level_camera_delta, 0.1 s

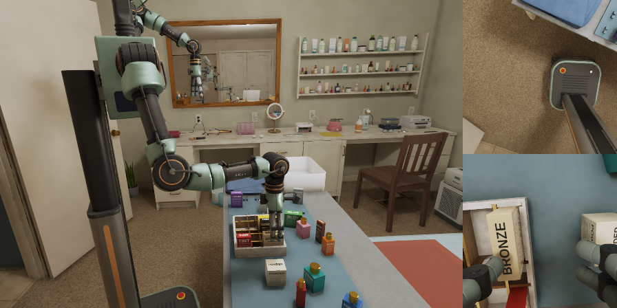R 129 503 723, 1 100 -2, 0 -2 -100, 59, tips 0 -39 146, 12 38 147, -12 38 147. L -185 92 1369, 0 100 0, 37 0 -93, 126, tips 0 75 145, 12 -74 147, -12 -74 147. Base. Camera 633, -1 30 95, 100 3 0

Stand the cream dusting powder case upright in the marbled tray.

R497504452502500501502t500499500i500501500m500501500 L500500499500500500500 B500500500
